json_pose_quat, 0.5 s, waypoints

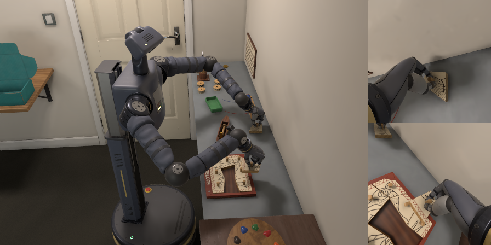R 577 -162 884, -9 0 -100, 86 51 -8, 0, tips 15 37 124, 16 59 125, 7 45 63, -10 43 56, -22 42 51. L 609 256 813, 0 0 -100, -81 -58 0, 1, tips 16 -35 124, 16 -57 125, 6 -45 62, -10 -42 56, -22 -42 51. Base. Camera 527 -1388 1976, -17 80 -57, 98 17 -5
{"right": {"position": [0.577, -0.162, 0.884], "rotation": [0.039, -0.497, -0.867, 0.022], "gripper": 0.000, "thumb": [0.015, 0.037, 0.124], "index": [0.016, 0.059, 0.125], "middle": [0.007, 0.045, 0.063], "ring": [-0.010, 0.043, 0.056], "little": [-0.022, 0.042, 0.051]}, "left": {"position": [0.609, 0.256, 0.813], "rotation": [0.001, -0.889, 0.458, -0.002], "gripper": 0.001, "thumb": [0.016, -0.035, 0.124], "index": [0.016, -0.057, 0.125], "middle": [0.006, -0.045, 0.062], "ring": [-0.010, -0.042, 0.056], "little": [-0.022, -0.042, 0.051]}, "base": [0.000, 0.000, 0.000]}

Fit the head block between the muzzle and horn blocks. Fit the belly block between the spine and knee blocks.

{"right": {"position": [0.543, -0.188, 0.885], "rotation": [0.065, -0.183, -0.981, 0.011], "gripper": 0.001, "thumb": [0.016, 0.048, 0.120], "index": [0.018, 0.048, 0.122], "little": [-0.021, 0.042, 0.050]}, "left": {"gripper": 0.000, "thumb": [0.016, -0.046, 0.121], "index": [0.018, -0.046, 0.121], "ring": [-0.011, -0.042, 0.056], "little": [-0.021, -0.042, 0.051]}}
